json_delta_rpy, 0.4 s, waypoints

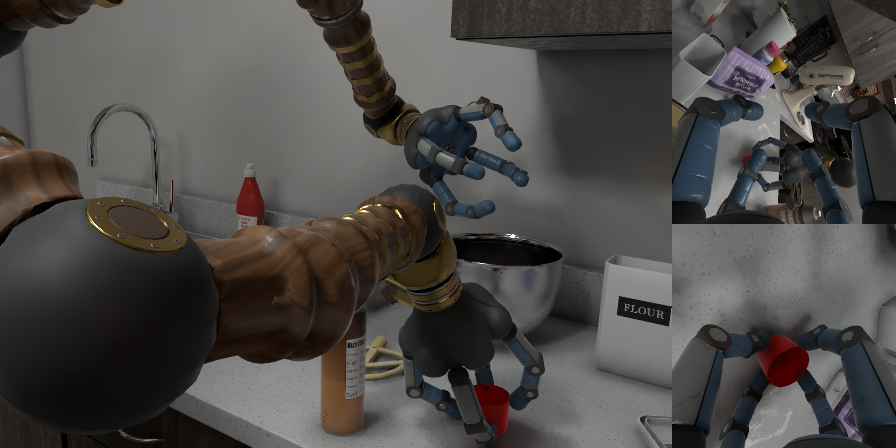R 762 -91 35, 45 21 -87, 86 -38 35, 54, tips 0 -37 178, 37 0 178, 0 37 177, -38 0 178. L 831 98 295, 41 -88 -25, 27 -14 95, 76, tips 0 48 179, 48 0 179, 0 -48 179, -48 0 179. Camera 477 -790 424, 13 97 -22, 99 -13 2

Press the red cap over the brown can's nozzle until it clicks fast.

{"right": {"position": {"x": -0.1, "y": 0.0, "z": 5.1}, "rotation": {"roll": 3.2, "pitch": 1.2, "yaw": -1.0}, "grip": 0.19, "thumb": {"thumb_x": 0.0, "thumb_y": 7.4, "thumb_z": -3.1}, "index": {"index_x": -10.4, "index_y": 0.1, "index_z": -3.6}, "middle": {"middle_x": 0.1, "middle_y": -10.3, "middle_z": -3.5}, "ring": {"ring_x": 12.3, "ring_y": 0.3, "ring_z": -5.0}}, "left": {"position": {"x": 0.4, "y": -0.8, "z": 0.1}, "thumb": {"thumb_x": 0.0, "thumb_y": 0.0, "thumb_z": 0.1}, "index": {"index_x": 0.4, "index_y": 0.0, "index_z": 0.1}, "middle": {"middle_x": 0.0, "middle_y": -0.4, "middle_z": 0.1}, "ring": {"ring_x": -0.4, "ring_y": 0.0, "ring_z": 0.1}}}
